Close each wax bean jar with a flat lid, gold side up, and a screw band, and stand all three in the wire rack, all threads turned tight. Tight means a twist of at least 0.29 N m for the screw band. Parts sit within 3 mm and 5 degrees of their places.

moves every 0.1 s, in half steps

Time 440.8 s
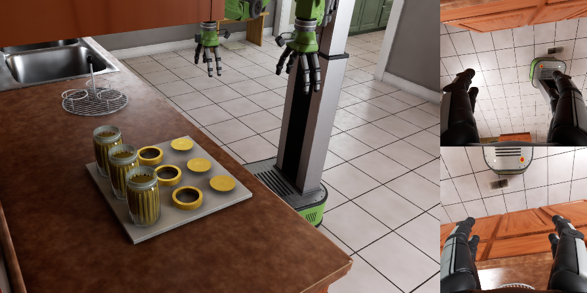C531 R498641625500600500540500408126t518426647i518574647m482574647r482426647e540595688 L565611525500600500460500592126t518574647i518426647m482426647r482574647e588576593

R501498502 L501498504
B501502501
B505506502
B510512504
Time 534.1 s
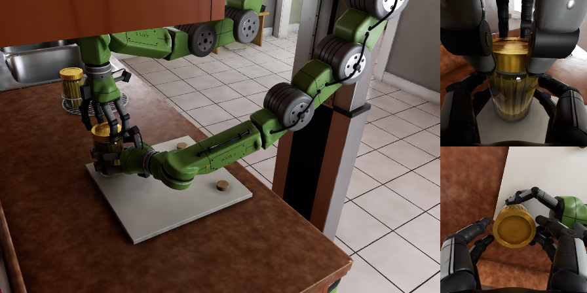C531 R434628472500600500584500446074t518455646i518545647m482545647r482455647e489581524 L434645472422521559560500580066t518539646i518457647m482456647r482541646e549604466

R504498501499410502500e502478501 Le497500497
R504498501500434500500
R502498501500464500500
R502498501500486500500
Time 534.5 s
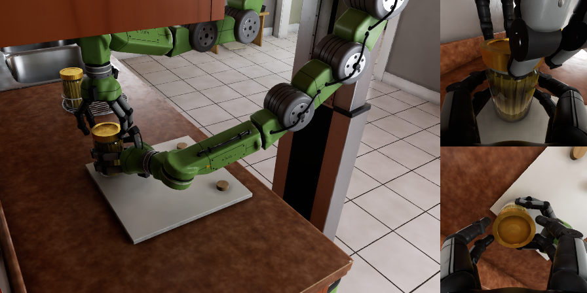C531 R434628472500600500599500483074t518455646i518545647m482545647r482455647e490578524 L434645472422521559560500580066t518539646i518457647m482456647r482541646e549605466

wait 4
R504498501
hold
hold
Rt500503500i500497500m500497500r500503500
Rt500509500i500492500m500492500r500508500
Rt500504500i500497500m500497500r500503500
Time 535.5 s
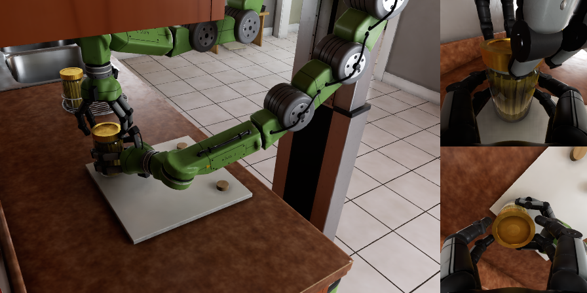C531 R434628472500600500599500483069t518458646i518543647m482543647r482457647e490578524 L434645472422521559560500580066t518539646i518457647m482456647r482541646e549605466

Rt500508499i500488499m500488499r500512499
Rt500517497i500474495m500474495r500526495
Rt500528493i500461488m500460488r500539488
R504496501500504500500t500528493i500460487m500460487r500540487
R504496501500522500500
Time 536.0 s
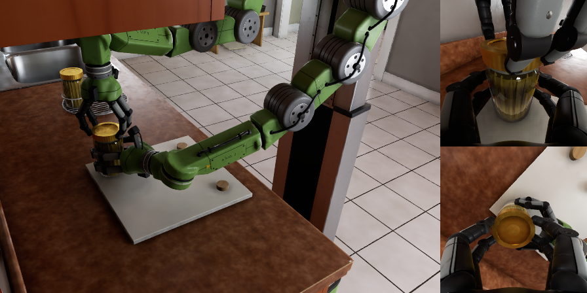C531 R434628472500600500598500481058t519463646i518537646m482538646r482462646e490578524 L434645472422521559560500580066t518539646i518457647m482456647r482541646e549605466

R504496501500546500500
R502496501499576502500i500462488m500462488
R502498501500600500500i500463488r500538488
R503498503500610500500t499525494i500464489m500464489r500537489
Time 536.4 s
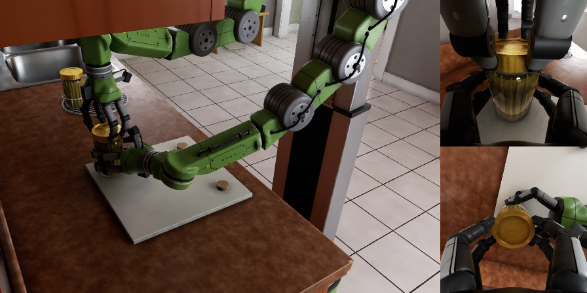C531 R434628472500600500572500430058t519463646i518537646m482538646r482462646e490581524 L434645472422521559560500580066t518539646i518457647m482456647r482541646e549605466

R501498502500612500500
R502498501500612500500
R504498501500612500500
R503498503500612500500
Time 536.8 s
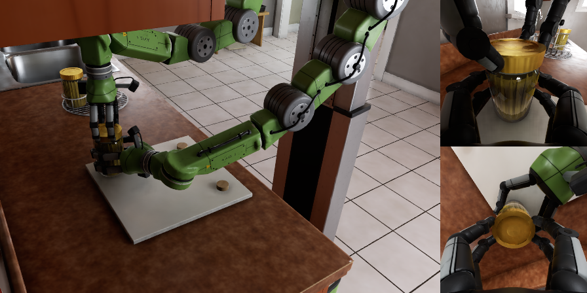C531 R434628472500600500501500400058t519463646i518537646m482538646r482462646e489585523 L434645472422521559561500580066t518539646i518457647m482456647r482541646e549605466

R501498502500612500500
R502498501500612500500
R502498501500612500500
R503498503500612500500
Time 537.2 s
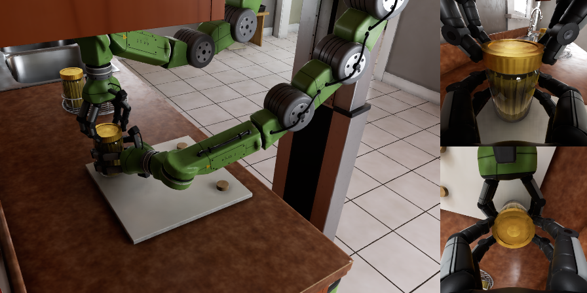C531 R434629472500600500428500430058t519463646i518537646m482538646r482462646e488589523 L434645472422521559561500580066t518539646i518457647m482456647r482541646e549605466

R501498502500608500500
R501498502502590501500
R503498503502566501500
R504498501500536500500
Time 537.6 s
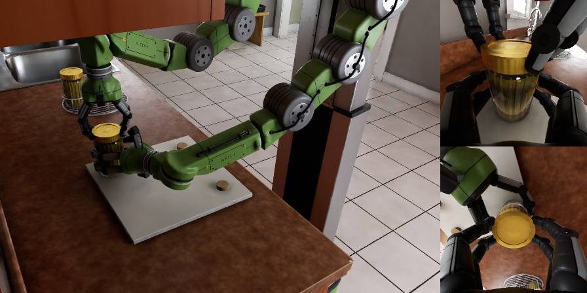C531 R434629472500600500402500479058t518463646i518537646m482538646r482463646e488591522 L434645472423521560561500579066t518539646i518457647m482456647r482540646e549605466

hold
R501498502500506500500
hold
Lt500481497i500533493m500533494r500468493
R501498502500500500500 Lt500493499i500512499m500512499r500489499
